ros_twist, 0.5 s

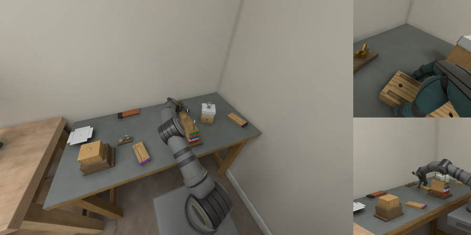R 665 -145 16, 41 -2 -91, -4 -100 0, 52, tips 13 9 105, 18 73 105, 4 73 105. Base. Camera 17 131 631, 68 -24 -69, -34 -94 0

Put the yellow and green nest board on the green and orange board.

twist: {linear: {x: -0.005, y: 0.011, z: 0.074}, angular: {x: 0.00, y: 0.00, z: 0.00}}
gripper: {position: 0.037}
thumb: {thumb_x: 0.000, thumb_y: -0.003, thumb_z: 0.002}
index: {index_x: 0.000, index_y: 0.002, index_z: 0.002}
middle: {middle_x: 0.000, middle_y: 0.002, middle_z: 0.000}
cmd_vel: {linear: {x: 0.000, y: 0.000}, angular: {z: 0.000}}
